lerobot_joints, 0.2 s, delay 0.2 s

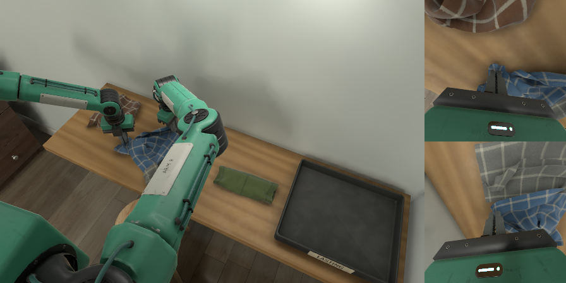R joints 78 2 -112 45 -84 66 -34, 724 -30 48, 0 -1 -100, -98 21 0, 3. L joints 77 25 -111 77 83 -60 79, 629 144 15, 0 -2 -100, 39 -92 1, 2. Torso joints 799. Base. Camera 85 -393 927, 57 18 -80, 31 -95 0
{"right_j1.pos": 77.9, "right_j2.pos": 2.3, "right_j3.pos": -111.5, "right_j4.pos": 45.1, "right_j5.pos": -83.7, "right_j6.pos": 66.2, "right_j7.pos": -33.7, "right_grip.pos": 3, "left_j1.pos": 76.7, "left_j2.pos": 25.3, "left_j3.pos": -111.4, "left_j4.pos": 77.5, "left_j5.pos": 83.4, "left_j6.pos": -60.4, "left_j7.pos": 79.1, "left_grip.pos": 2, "t1.pos": 798.8, "forward.pos": 0.0, "left.pos": 0.0, "turn_left.pos": 0.0}

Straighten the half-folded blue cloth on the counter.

{"right_j1.pos": 78.0, "right_j2.pos": 2.4, "right_j3.pos": -111.5, "right_j4.pos": 45.2, "right_j5.pos": -83.8, "right_j6.pos": 66.2, "right_j7.pos": -33.6, "right_grip.pos": 5, "left_j1.pos": 78.3, "left_j2.pos": 26.9, "left_j3.pos": -111.1, "left_j4.pos": 80.6, "left_j5.pos": 83.3, "left_j6.pos": -61.6, "left_j7.pos": 65.8, "left_grip.pos": 0, "t1.pos": 798.8, "forward.pos": 0.0, "left.pos": 0.1, "turn_left.pos": 0.0}
